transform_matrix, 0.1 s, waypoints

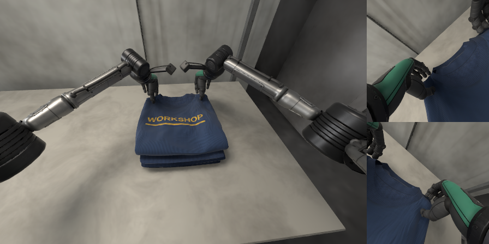R 686 -143 92, 0 -1 -100, 100 7 0, 36, tips 15 21 125, 21 73 125, 4 72 125, -12 72 121, -28 75 109. L 689 57 84, 0 0 -100, -99 10 0, 35, tips 15 -22 124, 21 -72 126, 4 -72 125, -13 -72 122, -27 -74 109. Base. Head -6 36. Camera 159 -9 460, 70 -8 -71, -10 -99 2
right matrix: -0.068 0.998 -0.003 0.686 0.998 0.068 -0.005 -0.143 -0.005 -0.003 -1.000 0.092; gripper: 0.036; thumb: 0.015 0.021 0.125; index: 0.021 0.073 0.125; middle: 0.004 0.072 0.125; ring: -0.012 0.072 0.121; little: -0.028 0.075 0.109
left matrix: -0.101 -0.995 -0.003 0.689 -0.995 0.101 -0.001 0.057 0.002 0.003 -1.000 0.084; gripper: 0.035; thumb: 0.015 -0.022 0.124; index: 0.021 -0.072 0.126; middle: 0.004 -0.072 0.125; ring: -0.013 -0.072 0.122; little: -0.027 -0.074 0.109
base: 0.000 0.000 0.000
head: -0.104 0.629

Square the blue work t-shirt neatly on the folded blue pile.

right matrix: -0.079 0.997 -0.013 0.685 0.997 0.079 -0.005 -0.142 -0.004 -0.014 -1.000 0.090; thumb: 0.015 0.021 0.124; index: 0.022 0.072 0.126; middle: 0.004 0.073 0.125; little: -0.028 0.074 0.109
left matrix: -0.101 -0.995 -0.003 0.688 -0.995 0.101 -0.003 0.057 0.003 0.003 -1.000 0.083; gripper: 0.036; thumb: 0.015 -0.021 0.124
base: 0.000 0.000 0.001
head: -0.110 0.632
